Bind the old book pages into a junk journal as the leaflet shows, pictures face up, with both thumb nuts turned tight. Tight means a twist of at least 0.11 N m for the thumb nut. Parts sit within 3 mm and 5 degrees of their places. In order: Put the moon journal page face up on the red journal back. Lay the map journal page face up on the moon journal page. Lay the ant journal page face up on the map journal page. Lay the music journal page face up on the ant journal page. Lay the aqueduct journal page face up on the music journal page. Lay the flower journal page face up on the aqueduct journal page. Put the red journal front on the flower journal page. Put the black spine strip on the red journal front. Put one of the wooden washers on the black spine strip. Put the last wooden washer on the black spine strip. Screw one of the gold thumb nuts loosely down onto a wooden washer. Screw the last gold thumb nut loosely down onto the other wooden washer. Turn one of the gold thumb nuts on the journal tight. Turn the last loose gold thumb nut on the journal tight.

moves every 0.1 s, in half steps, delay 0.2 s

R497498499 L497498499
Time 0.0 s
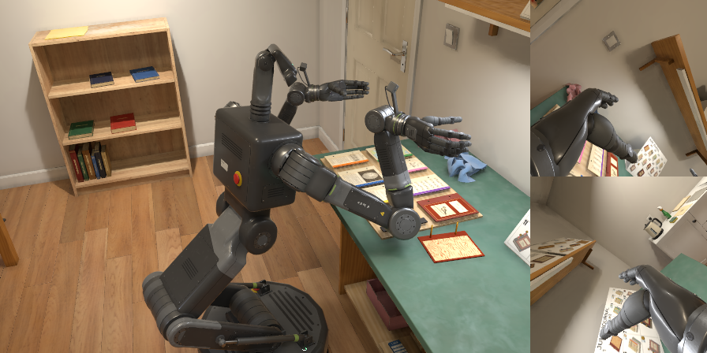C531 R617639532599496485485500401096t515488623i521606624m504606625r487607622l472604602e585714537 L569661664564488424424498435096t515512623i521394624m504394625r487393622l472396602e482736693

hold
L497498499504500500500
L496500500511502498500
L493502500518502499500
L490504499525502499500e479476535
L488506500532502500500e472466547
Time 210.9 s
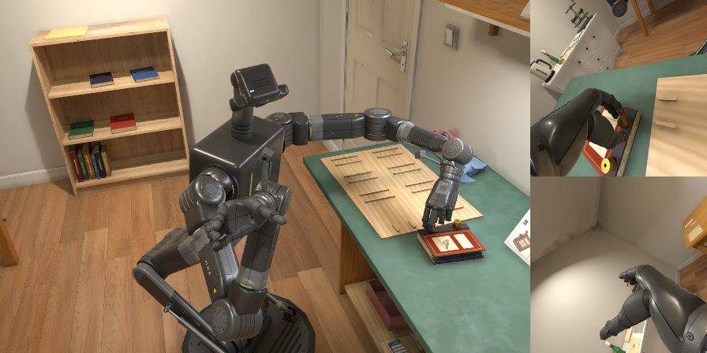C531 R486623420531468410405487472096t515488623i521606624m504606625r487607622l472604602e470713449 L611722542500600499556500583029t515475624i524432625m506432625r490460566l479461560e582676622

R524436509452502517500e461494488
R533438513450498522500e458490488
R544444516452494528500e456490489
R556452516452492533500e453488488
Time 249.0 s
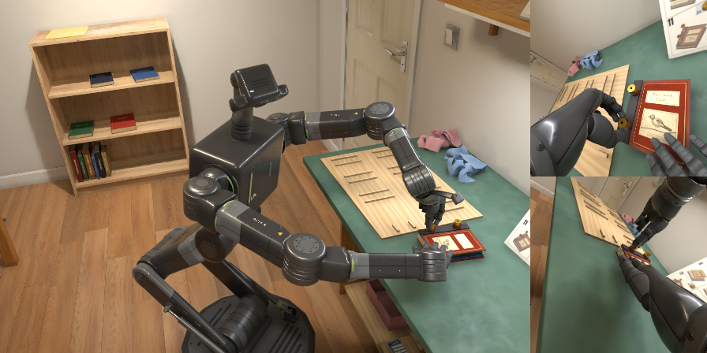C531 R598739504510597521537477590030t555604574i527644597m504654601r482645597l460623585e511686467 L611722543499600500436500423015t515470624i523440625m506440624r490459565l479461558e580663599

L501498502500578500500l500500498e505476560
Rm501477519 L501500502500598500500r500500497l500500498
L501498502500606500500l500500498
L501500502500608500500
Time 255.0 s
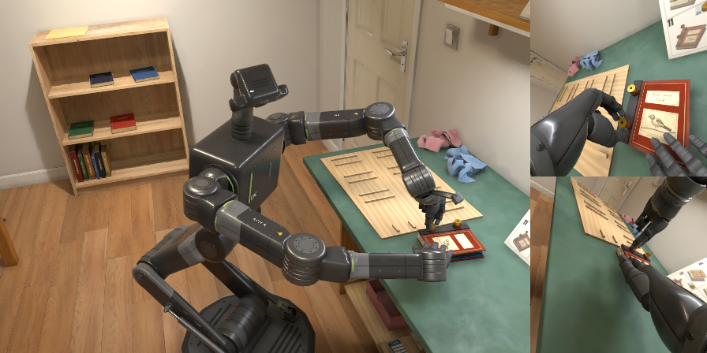C531 R598739504510597521537477590030t555604574i527644597m504653602r482645597l460623585e511687467 L611722543500600500436500423021t515471624i524435626m506436625r490460566l478461559e580663599

Lr500500497l501500497
Rm501477519 Ll500500498
Lr500500497l500500498
L502498503500508500500t501490498i500503500m500502500l500500498
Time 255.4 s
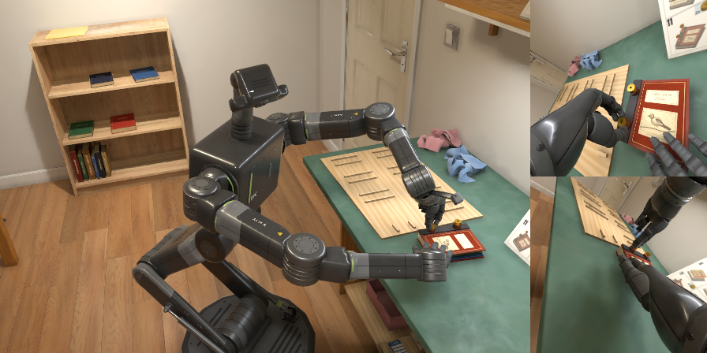C531 R598739504510597521537477590030t555604574i527644597m504654601r482645597l460623585e511686468 L611722542500600500436500423015t515469624i523438624m506439624r490460561l479460555e580663599

L502498503500528500500r500499497l500499498e500478521
L502498503500554500500i500503499l500499498e502468543
L502498503500582500500t501490497r500499498l500499498
L504500502500600500500t501489497i500504499m500503499r500499499
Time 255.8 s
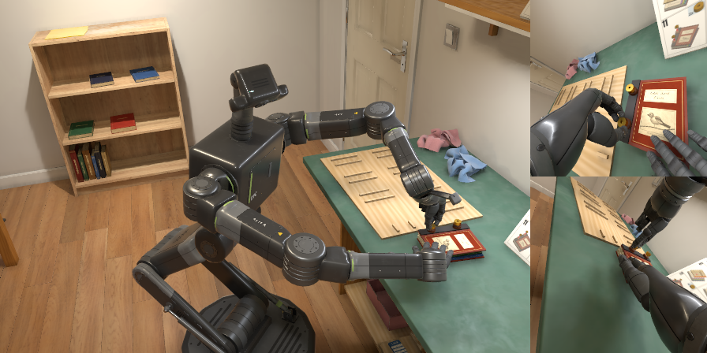C531 R598739504510597521537477590030t555604574i527644597m504653602r482645597l460623585e512686468 L611722542500600500430500429014t515468624i523438625m506440624r490460559l479460553e580661601

Rm501478519 L504500502499606498500r500499499l500499499
L504498502499610498500t500489497
L503498501500610500500r499499499
L502500499498608501500r499499499e491512588
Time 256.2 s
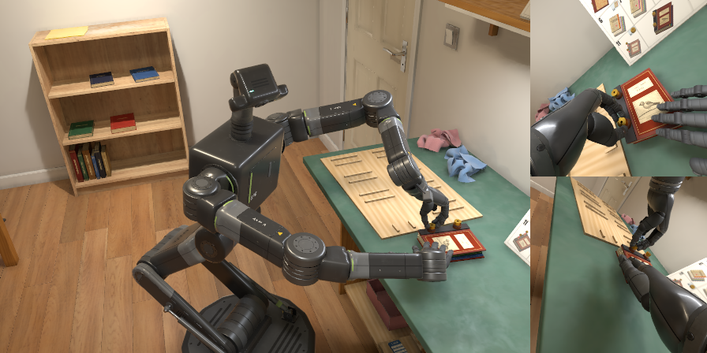C531 R598738504510597521537477590030t555604574i527644597m504653602r482645597l460623585e512687468 L611722543500600500400500493014t516468624i524439625m506441624r490458557l478459551e581659621

L500500500497604499500
L500498500497600499500
L500498500497590499500
L499500498497584499500
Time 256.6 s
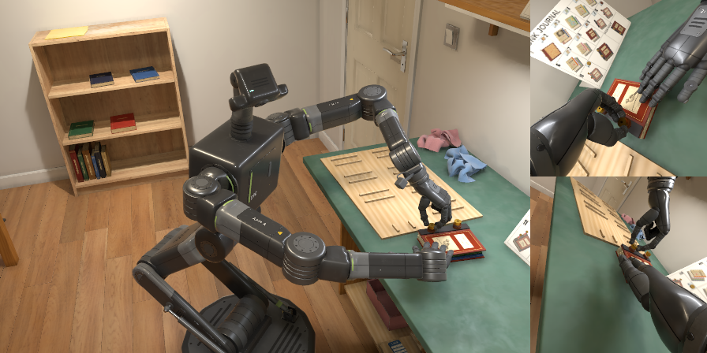C531 R598738504510597521537477590030t555604574i527644597m505654602r482645597l460623585e512686468 L611722543500600501421499562013t516468624i524438625m506440624r490458556l478458551e579662636

Rm500477519 L499500498499582498500
L499498498500580500500
L499498498500580500500e508558482
L497500499500590500500e512572461
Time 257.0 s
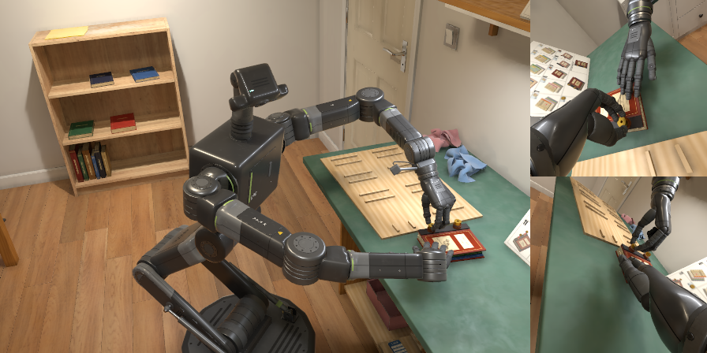C531 R598738504510597521537477590030t555604574i527644597m505653602r482645597l460623585e512687468 L611722543500600500469500595013t516467624i524438625m506440624r490458556l478458551e579668638

L497500499500598500500
L496500498498592501500i499506498r500499500
L495500499498576501500
L496500500500548500500
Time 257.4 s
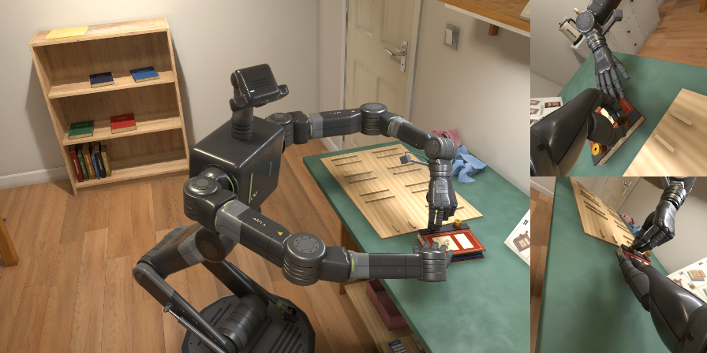C531 R598739504510597521537477590030t555604574i527644597m505653602r482645597l460623585e511687467 L611722543500600500523500597013t515467624i524438625m506440624r490458556l478458551e581677631

L496498500502522499500t501491497i499504498
Lt501496499i500502500m500501500
Rm500478518 Lt501500500i500499500m500499500
Lt500501500i500499500
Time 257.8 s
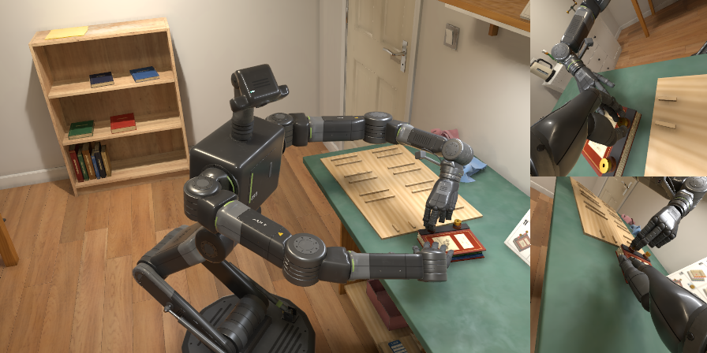C531 R598738504510597521537477590030t555604574i527644597m505653602r482645597l460623585e511687467 L611722542499600499556501583013t515468624i523439625m506440624r490457556l478458551e582679622

L497500499t500501500i500498500m500498500
Rm500478518 Lt501501500i500497500m500498500
Lt501503500i500495500m500496500
Rm500479518 Lt501505500m500495500r500502503l501502502
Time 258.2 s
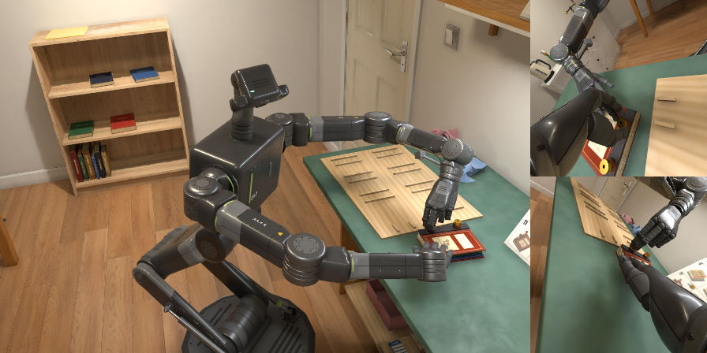C531 R598738504510597521537477590030t555604574i527644597m504653602r482645597l460623585e511687467 L611722542499600500556501583018t514470624i524437625m506438624r490457556l478458551e582679622

Lm500496501r500501503l501503503
Lm500497501r500502506l500501504
Li500499501r500500504l500501503
L500498500500484500500r500501503
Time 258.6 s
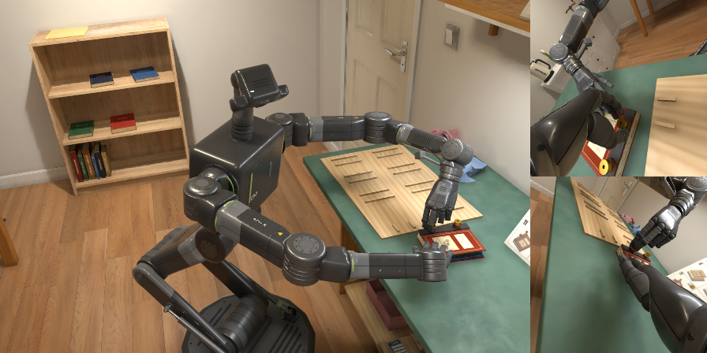C531 R598739504510597521537477590030t555604574i527644597m504653602r482645597l460623585e511687467 L611722542500600500556500583027t515475624i524433625m506433625r490459560l478461554e582679622

L500498500500462500500r500500502l501500502e495494540
L501500502500434500500r500500502l501500502
L501498502500412500500r500500502
L498498501500406500500r500500502l500500502
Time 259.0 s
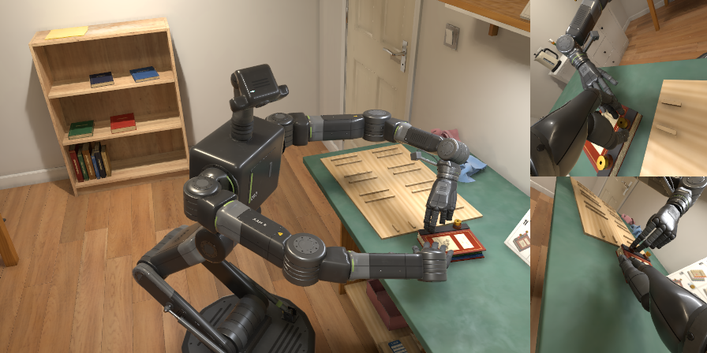C531 R598739504510597521537477590030t555604574i527644597m504653602r482645597l460623585e511687467 L611722542500600500541500591028t515475624i524432626m506432625r490459563l478461556e582679625

L497496499499408498500l500500502e489468548
L499498498500412500500r500500502
L499498498498414501500r500501501
L498500501498414501500
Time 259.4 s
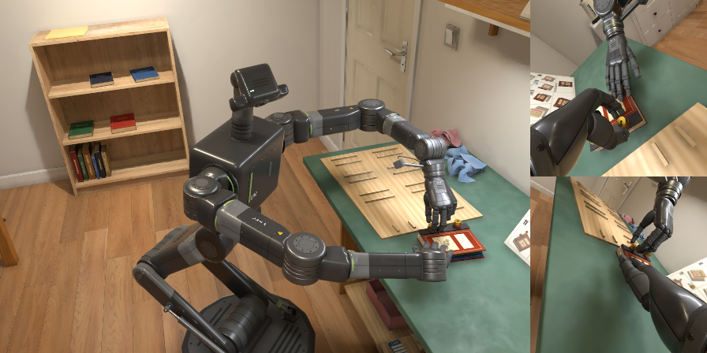C531 R598738504510597521537477590030t555604574i527644597m504653602r482645597l460623585e511686468 L611722543500600501471499596028t515475624i524432626m506432625r490459565l478461559e579673639

L500498500500408500500
L500498500500402500500
L499498498500398500500
L499498498502394499500
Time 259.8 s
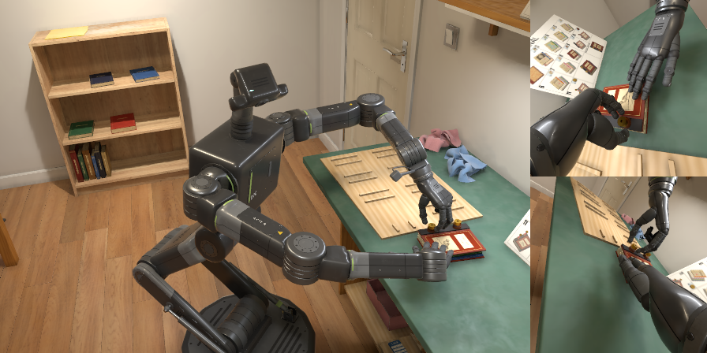C531 R598739504510597521537477590030t555604574i527644597m504653602r482645597l460623585e512686468 L611722543499600500421499561028t515475624i524432626m506432625r490460566l479461559e579670636

Rm500478519 L500498500502392499500
L500498500502390499500e508496403
L498500501503390501500
L497500499503392501500e495486396
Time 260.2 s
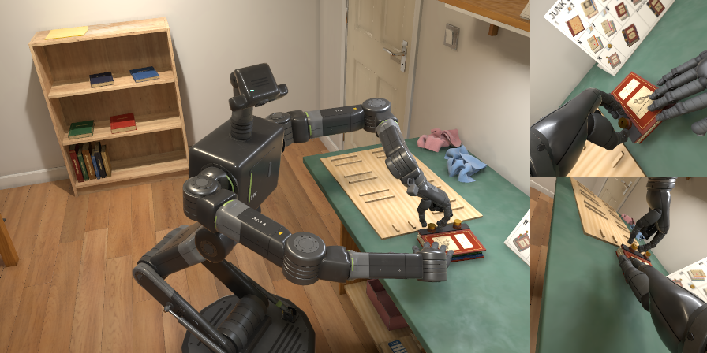C531 R598739504510597521537477590030t555604574i527644597m504654602r482645597l460623585e512686468 L611722543500600499400500500028t515475624i524432626m506432625r490460566l479461559e581669625

L496500500501402502500e488468405
L497496502503418501500e484458421
L497496502501446502500e487470450
L498498501500476500500
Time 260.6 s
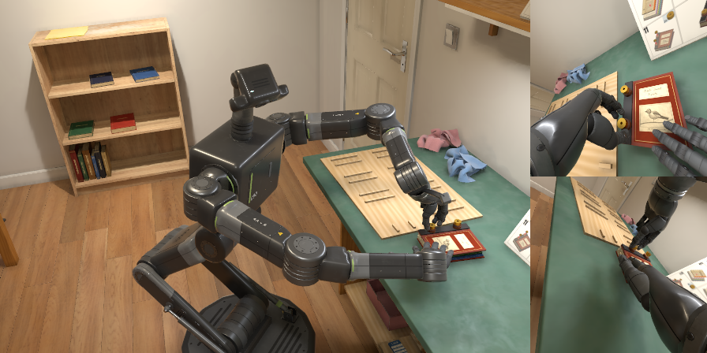C531 R598739504510597521537477590030t555604574i527644597m504654602r482645597l460623585e511686468 L611722543500600500428500430028t515475624i524432626m506432625r490460566l479461559e580664603

hold
hold
L500498500501500502500
Rm500477519
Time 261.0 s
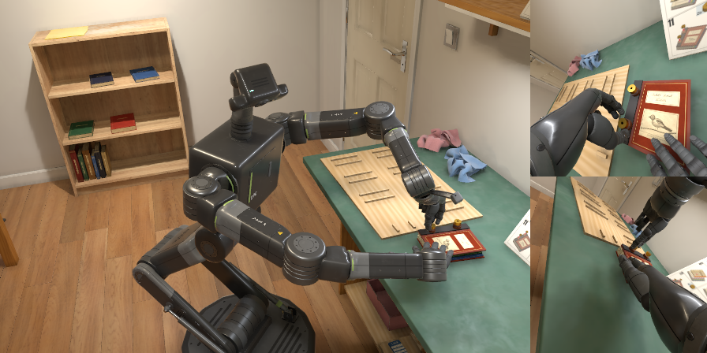C531 R598739504510597521537477590030t555604574i527644597m504654602r482645597l460623585e511686468 L611722543500600500436500423028t515475624i524432626m506432625r490460566l479461559e580662600

hold
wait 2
L499500498t500498500i500504499m500503500e498492497
Lt500492500i500507499m500505500e498492497
Lt500490500i500506500m500505500
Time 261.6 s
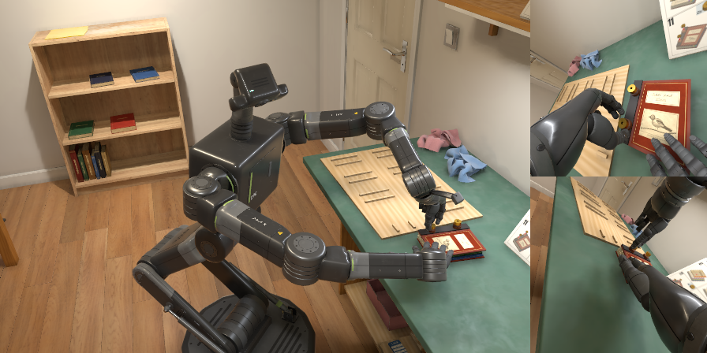C531 R598738504510597521537477590030t555604574i527644597m504653602r482645597l460623585e511686468 L611722543500600500436500423028t515475624i524432626m506432625r490460566l479461559e580662600

Lt500496500i500504500m500505500
Rm501478519 Lt500501500i500504500m500505500
Lt500496498i500501499m500501499
Lt500491498i499502499m500502499r500499498l500500498
